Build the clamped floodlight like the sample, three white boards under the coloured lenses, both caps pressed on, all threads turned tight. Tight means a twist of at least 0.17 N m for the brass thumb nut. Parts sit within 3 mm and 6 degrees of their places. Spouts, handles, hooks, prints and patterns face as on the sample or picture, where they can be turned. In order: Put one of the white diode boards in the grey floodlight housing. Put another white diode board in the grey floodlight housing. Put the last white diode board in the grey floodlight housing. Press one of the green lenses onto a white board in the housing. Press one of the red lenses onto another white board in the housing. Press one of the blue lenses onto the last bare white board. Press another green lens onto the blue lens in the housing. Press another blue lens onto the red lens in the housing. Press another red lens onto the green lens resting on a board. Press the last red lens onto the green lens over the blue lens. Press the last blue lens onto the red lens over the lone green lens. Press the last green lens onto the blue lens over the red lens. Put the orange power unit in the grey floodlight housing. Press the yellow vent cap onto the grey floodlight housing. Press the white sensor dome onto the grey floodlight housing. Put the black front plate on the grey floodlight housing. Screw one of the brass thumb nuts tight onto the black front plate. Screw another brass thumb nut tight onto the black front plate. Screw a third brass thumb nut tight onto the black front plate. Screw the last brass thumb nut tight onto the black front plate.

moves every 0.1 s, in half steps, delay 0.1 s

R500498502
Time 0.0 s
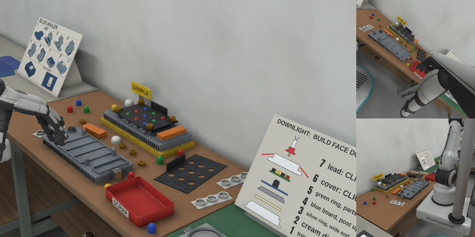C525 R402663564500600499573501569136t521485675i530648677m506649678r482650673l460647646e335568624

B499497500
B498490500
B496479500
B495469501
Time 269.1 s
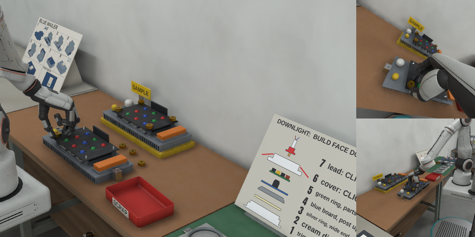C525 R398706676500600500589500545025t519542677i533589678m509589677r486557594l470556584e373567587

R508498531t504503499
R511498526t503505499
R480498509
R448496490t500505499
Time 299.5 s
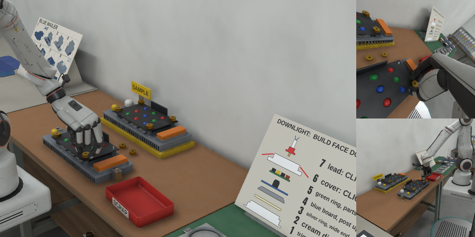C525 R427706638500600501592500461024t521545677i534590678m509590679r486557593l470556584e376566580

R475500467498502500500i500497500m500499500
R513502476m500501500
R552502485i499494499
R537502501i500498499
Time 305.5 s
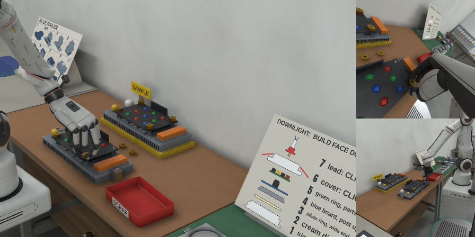C525 R425705636500600501591500458025t522544676i535593679m509589678r486557594l470556584e376566579

R513502476i499495499
R550502484i499495499
R542502494i500499500
R513500503
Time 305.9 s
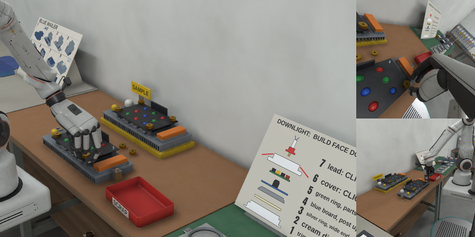C525 R429706631499600500590501457023t521544676i534588678m509589678r486557594l470556584e375566575

R498498509500502498500
R494498510
R494500510t502500501
R495500512t503499501
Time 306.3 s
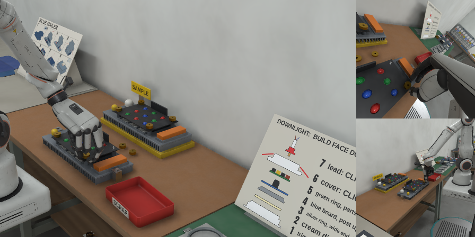C525 R429706633500600500590500456022t519545676i534589678m509589678r486557594l470556584e376566577

R499500521
R505500530t505497501
R513500530
R522500523t506502500
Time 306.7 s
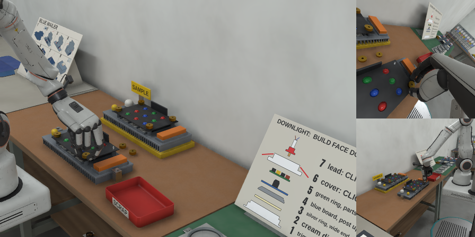C525 R429706637500600500590500457026t519541677i534589678m509589678r486557594l470556584e377566580

R532500513
R529500507t502505499
R493498522
R459496535t499503499
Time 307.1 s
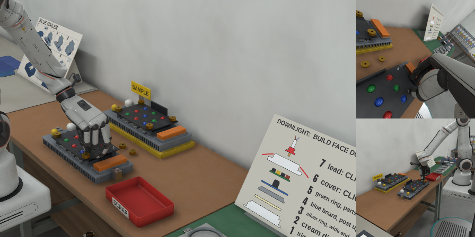C525 R434706641499600500590501456023t525544677i534589678m509589678r486557594l470556584e379567584

R464496513t498500500
R488500478500502500500t497499500
R497502462
R493506463
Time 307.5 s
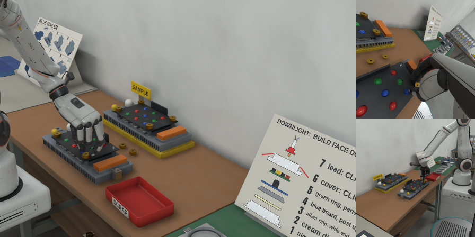C525 R429705642500600500590499456024t522544677i534589678m510592679r486557594l470556584e378567585

R495504479m499496499
hold
Rm500500499
R500500498m500501500
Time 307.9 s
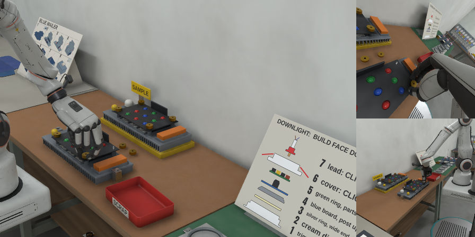C525 R428706639500600500590500456023t522544677i534589678m508588678r486557594l470556584e377566582

hold
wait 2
R501500498502502500500t500505500i500495500m500495500
R501502498502504500500
R500502498500506500500t500505500i500494500m500495500
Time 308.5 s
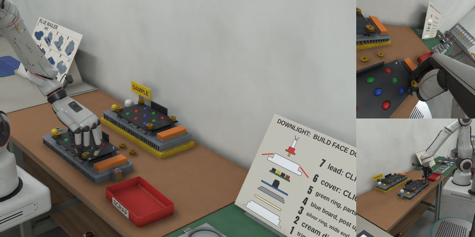C525 R428706638500600501589500455020t522545677i534586678m509587678r486557594l470556584e377566582

R500502500500508500500t500502500i500499500m500499500
R500502500500510500500t501516495i498493497m500493496r500500498l500500499
R500500498500510500500t503530489i497486495m500486493r500500496l500500496
R500500498500514500500t505541482i496480492m499480490r500500496l501500496
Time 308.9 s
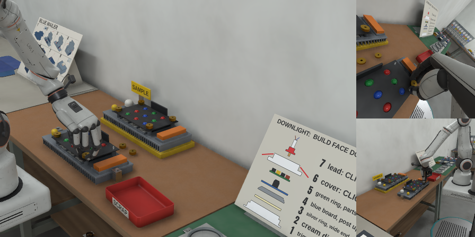C525 R428707638500600501586500449016t521547677i534584678m509586678r486557593l470556584e377567584

R501500498500520500500r500500496l501501496
R501500498498528500500t505539483m499480491r500500496l501501496
R501500498498534500500r500500496
R501500498500536502500r500501496l500501497
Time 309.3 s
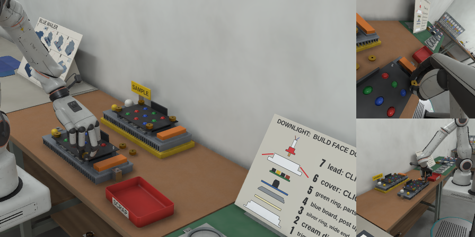C525 R428707639501600500576499435013t519550676i534583678m509586677r486557587l470557578e379568588

R501500496500536502500t508538484r500501496l500501497
R501500496500536500500
R501500496500538500500t510538484r499501496l500501497
R501500496500538502500
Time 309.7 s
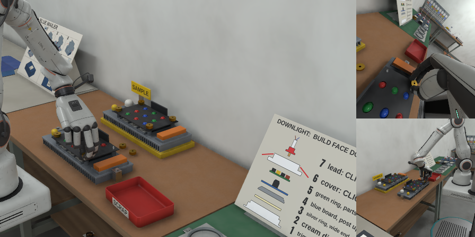C525 R428707639501600500555500417013t518549676i534582677m509586678r486558583l470558575e382570594

R501500496500536502500
R499500496500536500500t511539483m498479490r500502498l500501499
R499500496500538500500
R499500496500538502500
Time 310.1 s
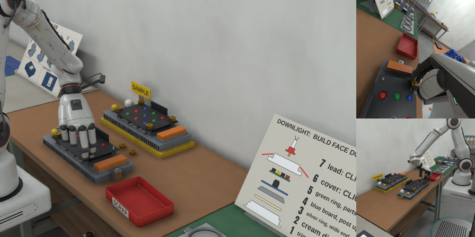C525 R428707639501600500531500405012t517550676i534582677m509586678r486559580l469559573e385572599

R499500494500536502500t513538483r499502499
R499500494500528502500
R497500495500520500500t515538483
R497500495500514500500
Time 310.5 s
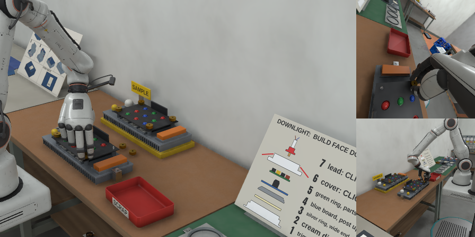C525 R428707639500600500508500400012t516550676i534581677m508586678r485561579l469560572e388573602

R497500495500514502500
R500498498500498500500t516539484
hold
Rt517539484i496482493
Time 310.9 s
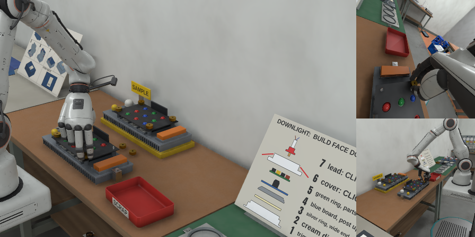C525 R428707639501600500507499400012t517550676i534582677m508586678r485561579l469560572e389574603

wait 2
Rt514531488i496485494m500483492
Rt505512496i498494498m500493497
R501496498t500499500i500501500m499500500
Rt500499500m499501500
R500498498t501499500i500502500m500502500
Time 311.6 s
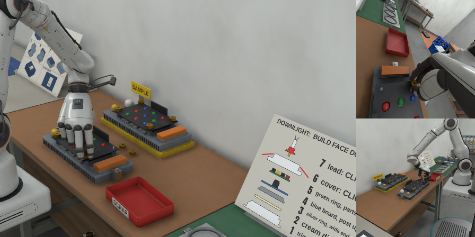C525 R428706639501600500507500400015t516548676i535582678m508587678r485561579l469560572e389574603

Rt501499500i500502500m500502500
R500498498t501495500i500506500m500505500r500499501l500499501
R500496498t503494500i499508500m501505500r500498506l501497504
Rt504495500i498507500m501503499r500498505l502496506
Ri498503501m501499500r500498509l501499506
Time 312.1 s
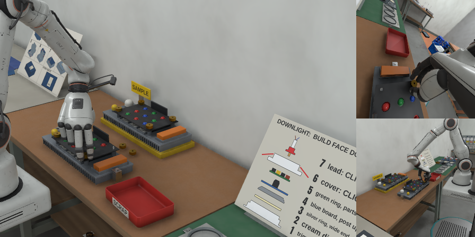C525 R428706639501600500506500400025t518543676i535588678m508592678r486560581l468558574e389574603

Rt502500500l500499504
Ri500499500r500500505l500500502
Rr500500503l501500502
R500490498r500500503l501500502
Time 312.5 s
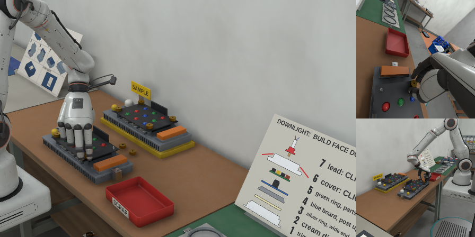C525 R428706639501600500506500400028t521541676i533591678m509591678r486558590l469556580e389574603

R500478498t500498501i500502500m500502500l501500502
R503462503500490500500r500499502l500500502
R509452510500480500500l500500502
R516450525500472500500
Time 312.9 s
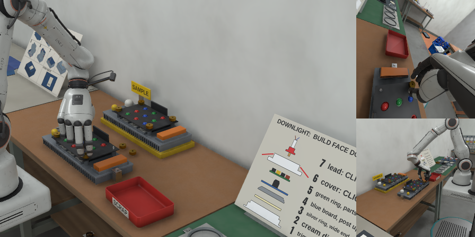C525 R429702639501600500509500400031t521540677i534592678m509593678r486558593l469556582e387572600

R524460539500468500500l501499502
R528472549500466500500
R529484551500464500500
R529492551500464498500
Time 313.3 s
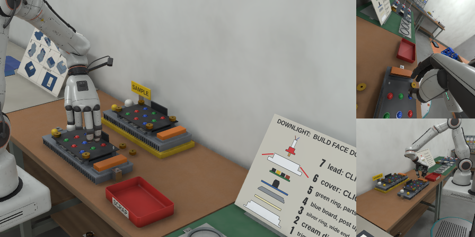C525 R433693647500600500532500405032t521539677i534593678m509593678r486557594l470555585e385571598

R528496549500464498500
R528498549502464500500
R528500547502464500500
R527502545501464498500
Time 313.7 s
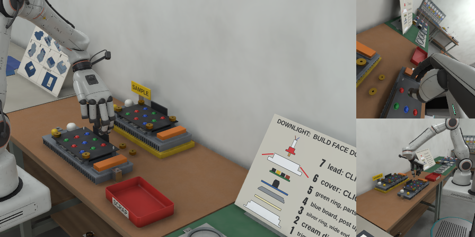C525 R440692659500600499557499418032t521539677i534593678m509593678r486557594l470555585e386573602

R528504547501464498500
R527508545502464500500
R527514545502464500500
R527520545504464499500
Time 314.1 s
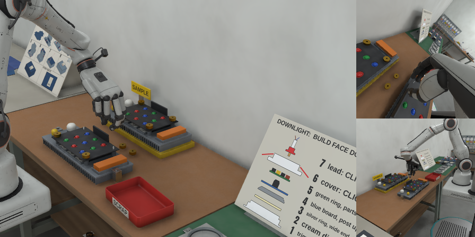C525 R446693669500600499577499436032t521539677i534593678m509593678r486557594l470555585e387574606

R527526543504464499500
R526536539501464498500
R523544534501466498500
R514550523504470499500
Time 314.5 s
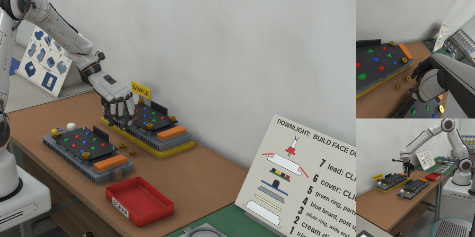C525 R451699679501600499591499460032t521539677i534593678m509593678r486557594l470555585e389577610

R509548512504476499500
R502538501504484499500
R500524498502492500500
R499510496
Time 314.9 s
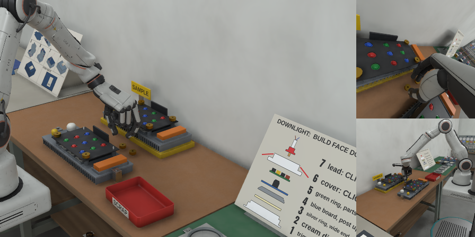C525 R454709683501600499597499477032t521539677i534593678m509593678r486557594l470555585e391579613

hold
R499500496502500500500
hold
hold
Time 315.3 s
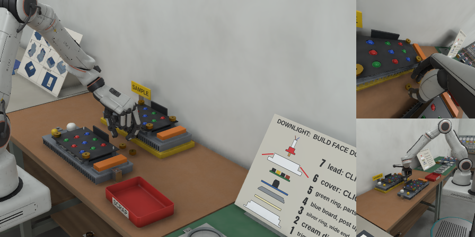C525 R454711683501600500598499478032t521539677i534593678m509593678r486557594l470555585e391579613

R500510498
R500522500
R500530500
R500530500
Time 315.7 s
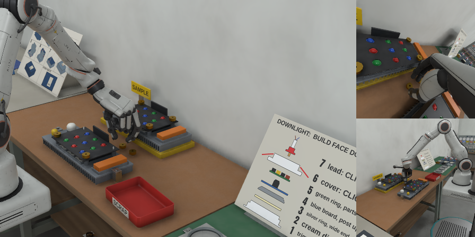C525 R453713683501600500598499479032t521539677i534593678m509593678r486557594l470555585e391580615

R500528498
R500522498t501505500i500498500m500497500
R499512496t501507500i500495500m500495500
R499504496m500495500
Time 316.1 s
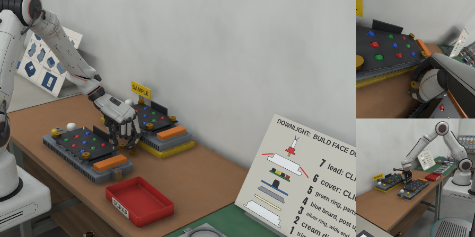C525 R454720684501600500598499479031t521540677i534593678m509593678r486557594l470555585e393583618

R499502496t500506500i500495500m500494500
Rt500506500i500495500m500494500
R501502498t500503499i500495500m500499499
Rt500502499i500495500m500500499
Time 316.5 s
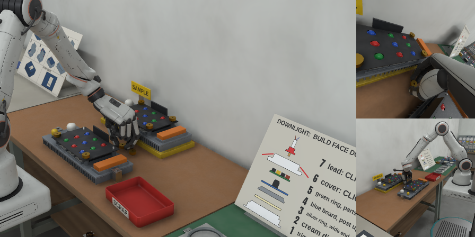C525 R453720684501600500598499479019t521545678i534586678m509587679r486557594l470555585e393583618

Ri500495500
Rt501507498i500499499m500497499
Rt501512497i499498498m500495498r500501497l500501497
Rt502517496i499496498m500493498r500500496l501501496
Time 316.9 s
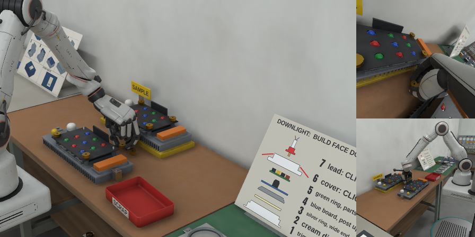C525 R453720684501600500598499479018t521545677i534582678m509587678r486557594l470555585e393583619

Rr500500496
Ri499494498r500500496l501501496
Rm500492497r500500496
R501492496t501513496r500501496l501501497
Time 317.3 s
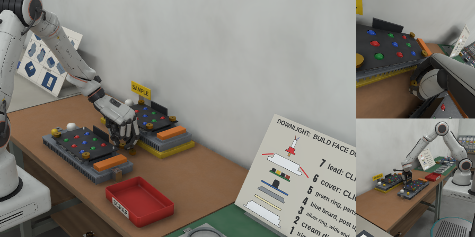C525 R453720684501600500598499479016t521548677i534584678m509586678r486557589l470556580e393583619

R499480496r500501496l500501497
R499456496500492498500
R498436492500484500500r500501496l500501497
R495418481500478500500
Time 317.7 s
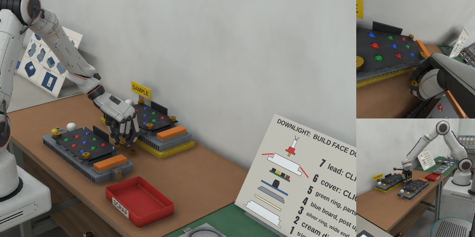C525 R453716683501600500598499481015t521548677i534583678m509586678r486558584l470558576e392581616

R493412465500472500500r500501497l500501497
R490422443500466500500r499502498
R488442425500466500500
R485464411500466500500
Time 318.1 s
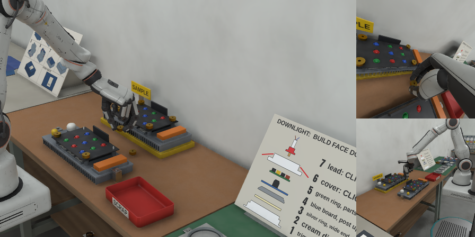C525 R452699676502600500600498502015t521548677i534583678m509586678r486559581l469559573e386571597

R484486409500468500500r500502499
R488516427500474500500
R493538452498482500500
R496540476498490500500
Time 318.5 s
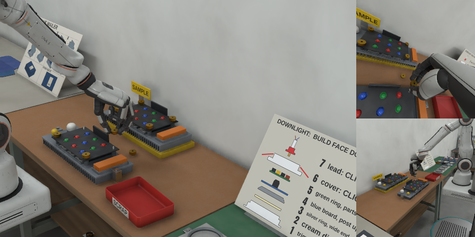C525 R449696658502600501597498526015t521548677i534583678m509586678r486561580l469559573e378566576

R498526492500496500500
R500512498
hold
hold
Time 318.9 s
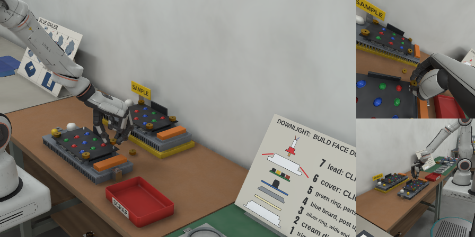C525 R448702655502600501595498531015t521548677i534583678m509586678r486561580l469559573e379566578

hold
R500500500
R500502500
R500506498
R500508498
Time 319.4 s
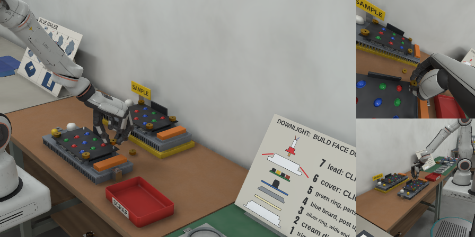C525 R448703655502600500595498531015t521548677i534583678m509586678r486561580l469559573e379566578

R500508498
R500506498
R500506498
R501508498
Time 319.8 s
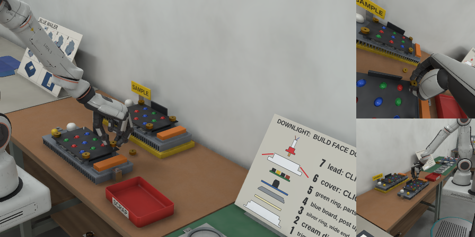C525 R448705655502600500595498531015t521548677i534583678m509586678r486561580l469559573e380566580

R501508498
R500508498
R500506498
hold
